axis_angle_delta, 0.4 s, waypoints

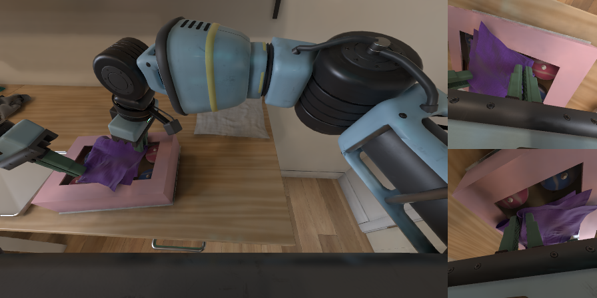R 456 219 98, 5 35 -94, -99 14 0, 13. L 376 339 101, 1 -40 -92, -7 91 -40, 4. Base. Head 0 52. Camera 203 0 401, 62 0 -79, 0 -100 0

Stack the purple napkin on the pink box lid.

right position: 0.6 0.0 0.0; gripper: 0.2
left position: 0.0 0.0 0.0; gripper: 0.7
base: 0.0 0.0 0.0
head: -0.1 0.0
